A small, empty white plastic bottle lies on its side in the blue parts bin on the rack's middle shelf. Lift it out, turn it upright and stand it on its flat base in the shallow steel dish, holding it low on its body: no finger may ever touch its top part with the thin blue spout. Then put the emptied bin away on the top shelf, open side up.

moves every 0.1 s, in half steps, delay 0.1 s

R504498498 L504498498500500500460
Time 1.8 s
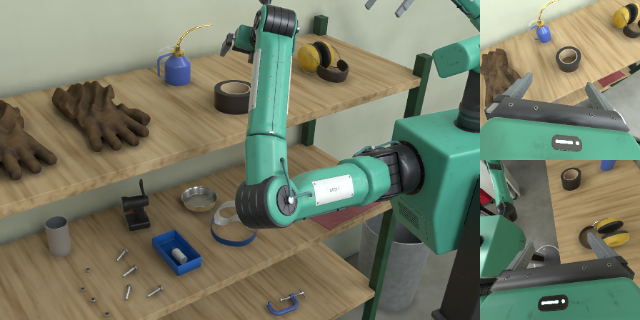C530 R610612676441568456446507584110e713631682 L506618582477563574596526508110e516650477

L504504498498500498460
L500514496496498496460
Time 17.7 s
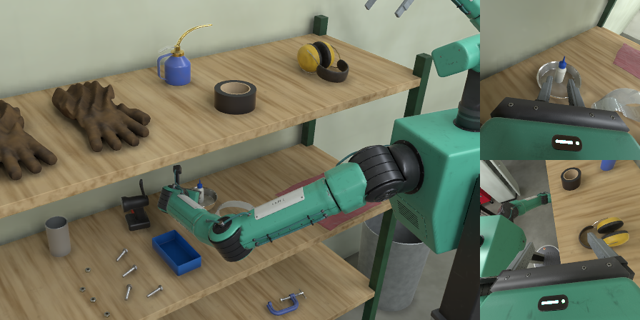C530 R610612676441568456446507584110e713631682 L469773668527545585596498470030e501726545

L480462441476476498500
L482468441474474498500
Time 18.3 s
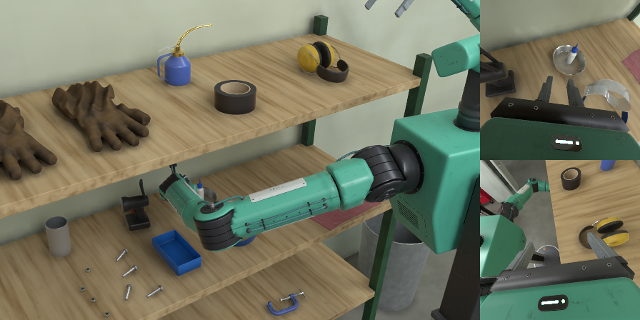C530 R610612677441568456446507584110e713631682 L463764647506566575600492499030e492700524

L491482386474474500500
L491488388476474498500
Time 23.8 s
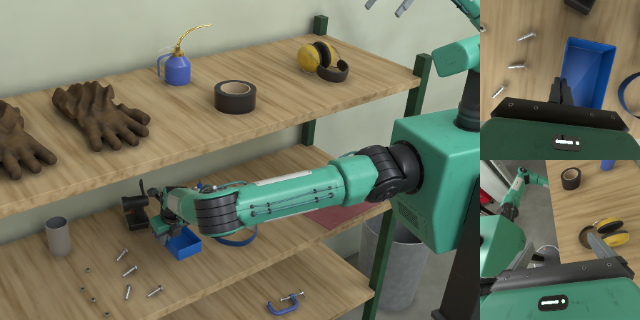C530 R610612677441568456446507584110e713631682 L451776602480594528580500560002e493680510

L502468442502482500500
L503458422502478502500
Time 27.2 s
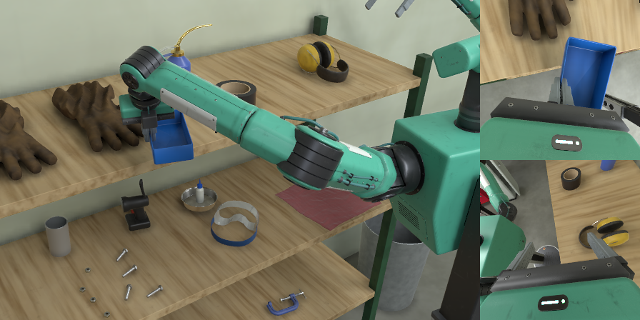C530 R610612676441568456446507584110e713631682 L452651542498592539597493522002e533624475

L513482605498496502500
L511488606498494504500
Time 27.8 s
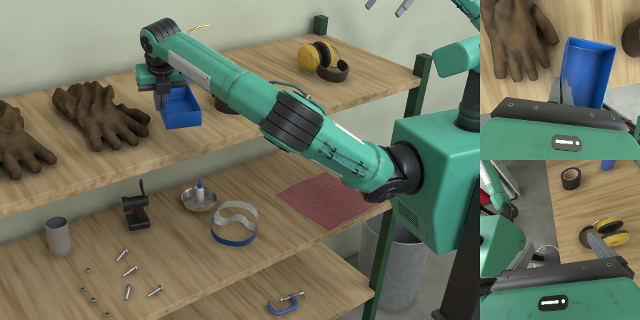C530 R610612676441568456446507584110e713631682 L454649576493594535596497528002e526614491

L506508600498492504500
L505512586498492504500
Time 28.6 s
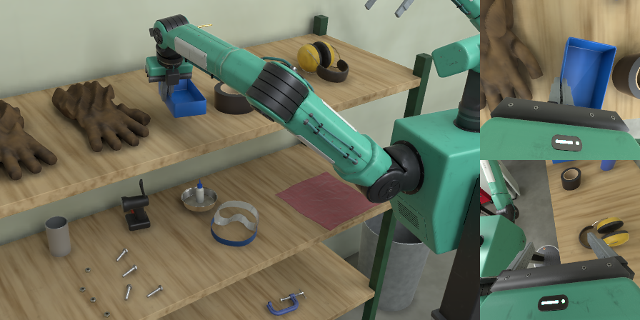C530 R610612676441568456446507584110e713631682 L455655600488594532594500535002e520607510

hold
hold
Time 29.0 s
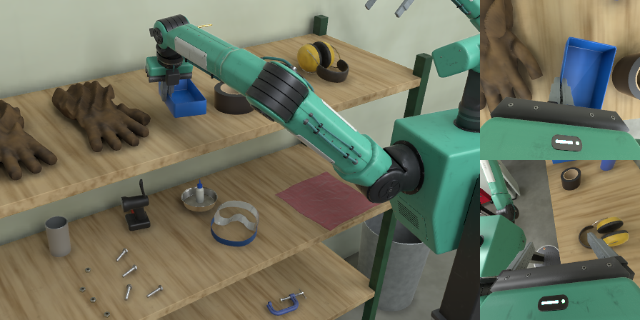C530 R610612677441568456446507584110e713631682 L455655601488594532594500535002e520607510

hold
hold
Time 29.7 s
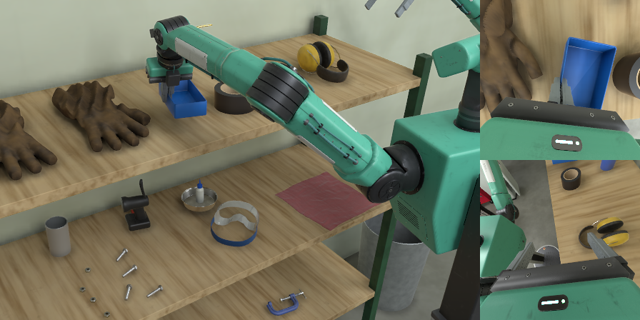C530 R610612677441568456446507584110e713631682 L455656601488594532594500535002e520607509

L504534498
L504534498
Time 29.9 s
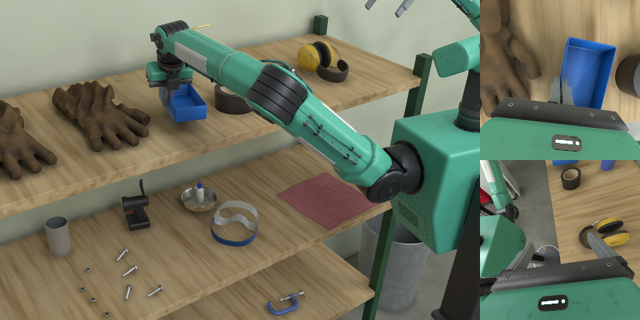C530 R610612676441568456446507584110e713631682 L455659600488594532594500535002e519608509

L504528498
L504522498
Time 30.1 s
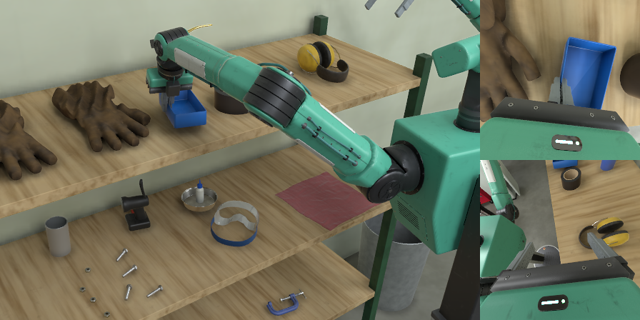C530 R610612676441568456446507584110e713631682 L455663600488594532594500535002e519609508

L504516498
L504512498
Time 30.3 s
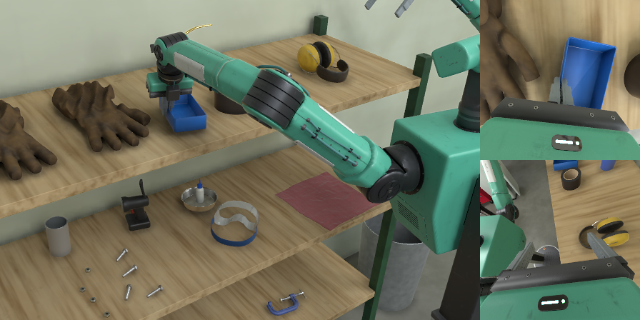C530 R610612676441568456446507584110e713631682 L455666600488594532594500535002e518610508

L504508498
L504504498
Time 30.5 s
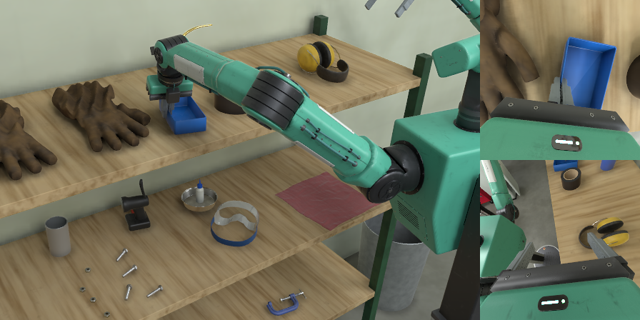C530 R610612676441568456446507584110e713631682 L455667600488594532594500535002e518611508

hold
L504500500
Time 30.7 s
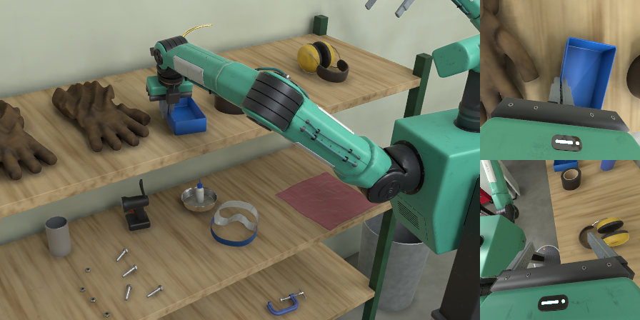C530 R610612676441568456446507584110e713631682 L455668600488594532594500535002e517611507

hold
L504500500498500500522
hold
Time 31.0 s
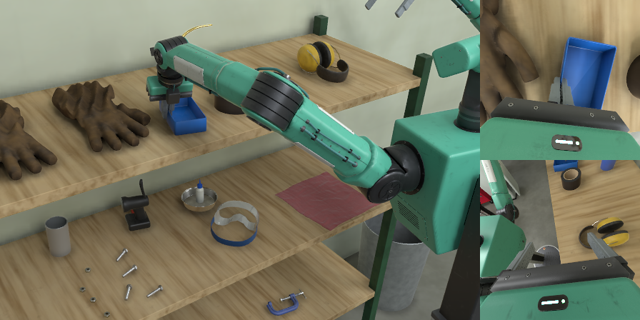C530 R610612676441568456446507584110e713631682 L455668600488594532594500535003e517611507

hold
L504498498500500502500
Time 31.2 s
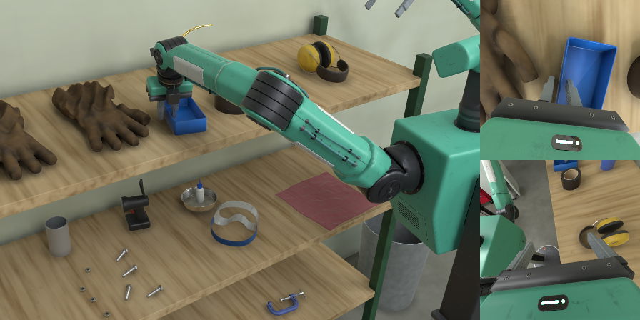C530 R610612677441568456446507584110e713631682 L455668601488594532594500535024e517611508

L504494496
L506486494e504494504
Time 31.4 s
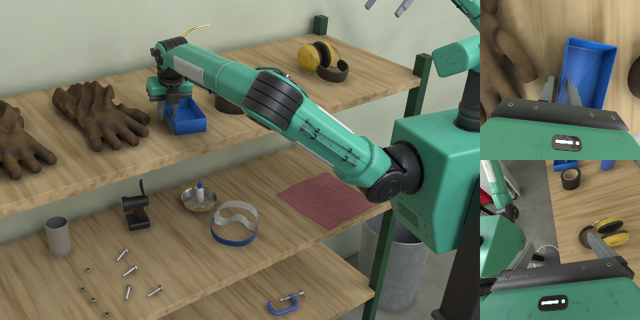C530 R610612677441568456446507584110e713631682 L455668601488594532594500535024e517611508

L507474492502500500500e508492501
L509456485
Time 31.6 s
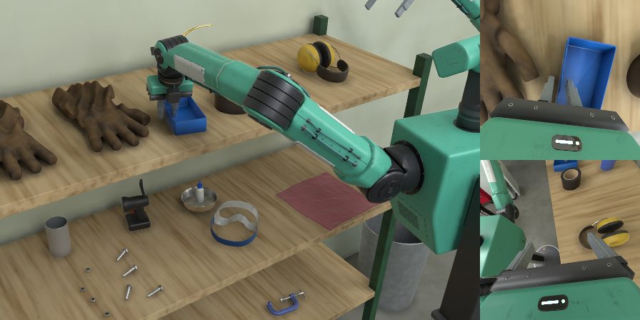C530 R610612676441568456446507584110e713631682 L455667600488594532594500535024e518610507

L511438477500500500540
L514420471500500500540
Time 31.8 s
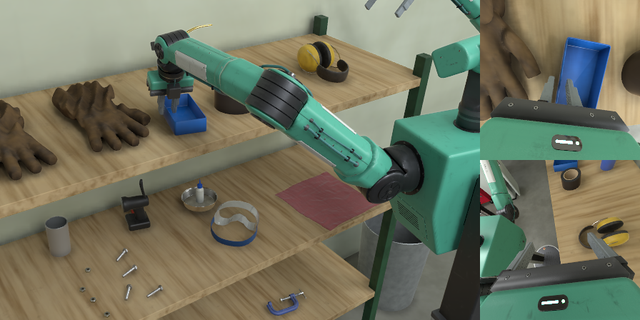C530 R610612677441568456446507584110e713631682 L456661598488594533594500535025e520610506

L516412469500500500540
L514416471500500500540
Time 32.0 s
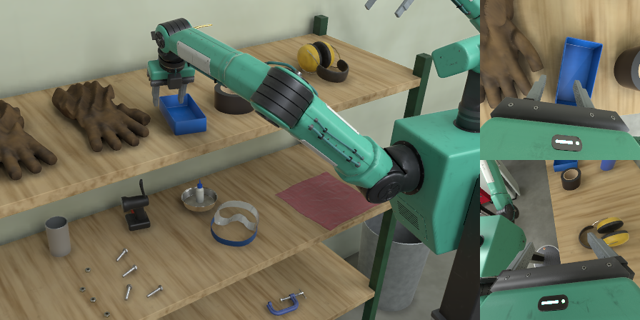C530 R610612676441568456446507584110e713631682 L457653595488594533594500535066e522608505

L512432475500500500535e500504494
L509452483e492510495
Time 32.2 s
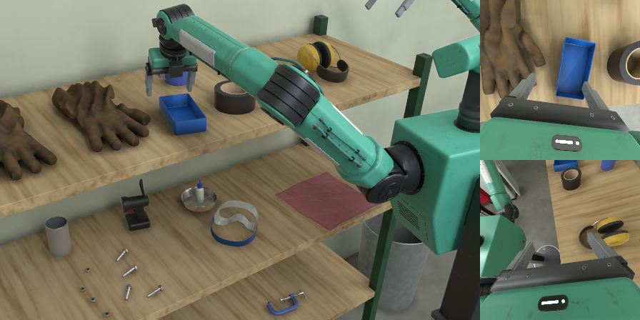C530 R610611676441568456446507584110e713631682 L458644592488594532594500535106e524606504

L505472490
L504486494
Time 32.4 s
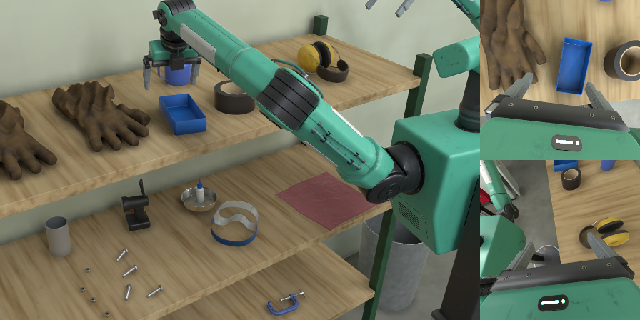C530 R610611676441568456446507584110e713631682 L459640591488594533594500535110e524608503

hold
hold
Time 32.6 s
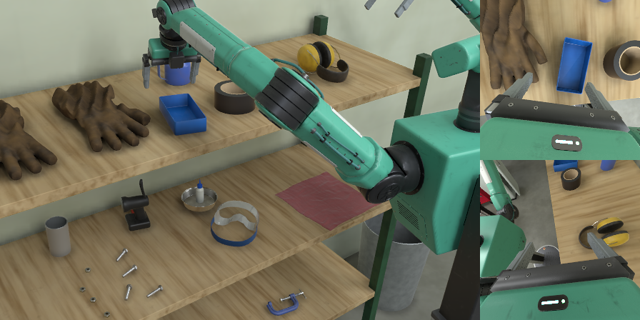C530 R610612676441568456446507584110e713631682 L458639591488594533594500535110e524607502

hold
hold
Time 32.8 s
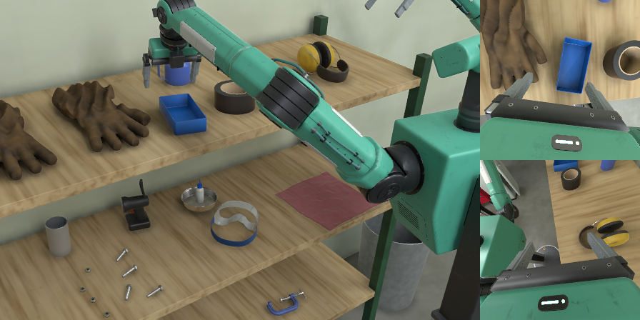C530 R610612676441568456446507584110e713631682 L459639591488594533594500535110e524607502

hold
hold
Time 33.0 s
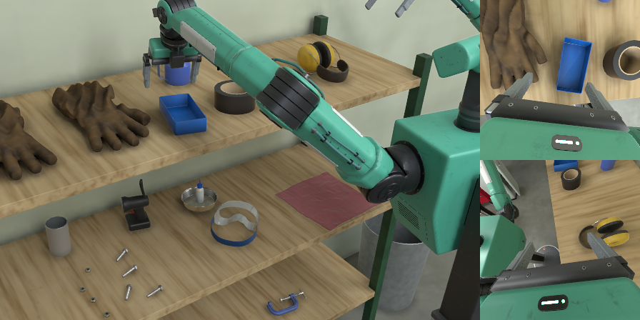C530 R610612676441568456446507584110e713631682 L459639591488594533594500535110e524607502

hold
hold
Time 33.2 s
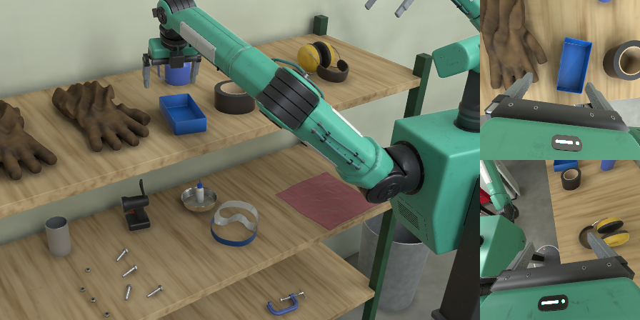C530 R610612676441568456446507584110e713631682 L459639591488594533594500535110e524607502

hold
hold
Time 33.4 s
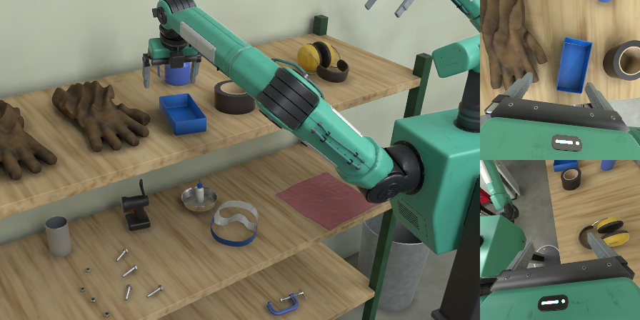C530 R610612676441568456446507584110e713631682 L459639591488594533594500535110e524607502

hold
hold
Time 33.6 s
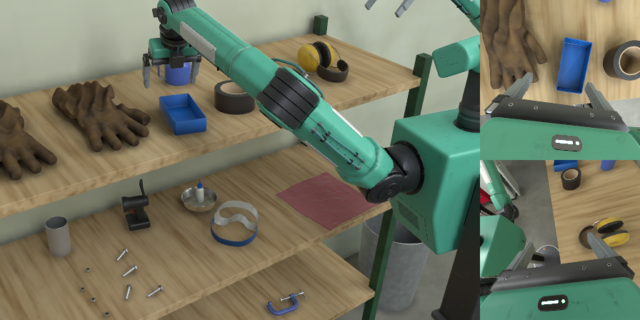C530 R610612676441568456446507584110e713631682 L459639591488594532594500535110e524607502

done
